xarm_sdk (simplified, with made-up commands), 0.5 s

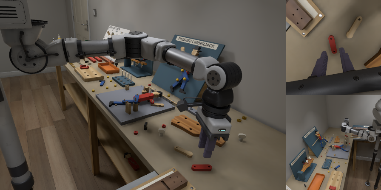R 546 -518 78, 0 -1 -100, 59 81 -1, 29. Base. Camera 122 -712 440, 60 68 -43, 77 -64 5
arm.set_servo_cartesian([546.5, -517.9, 78.1, -179.7, 0.1, 144.1])
arm.set_gripper_position(227)
base.move(0.0, 0.0, 0.0)

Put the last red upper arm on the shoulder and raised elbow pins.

arm.set_servo_cartesian([546.6, -524.5, 43.5, -179.6, 0.6, 142.7])
base.move(0.1, 0.0, 0.0)
